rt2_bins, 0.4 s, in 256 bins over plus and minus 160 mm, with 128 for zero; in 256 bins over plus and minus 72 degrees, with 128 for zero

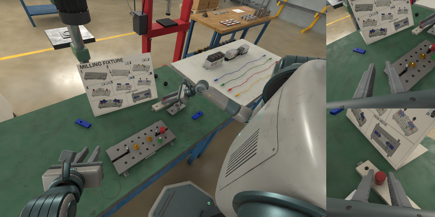R 526 -367 907, 72 27 -64, 34 -94 -1, 36. L 514 163 1086, 50 -61 -62, -77 -64 0, 28. Camera 220 255 1603, 29 -60 -75, -84 -54 10

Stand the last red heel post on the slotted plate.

0 128 128 126 128 128 128 182 128 128 128 128 128 128 199
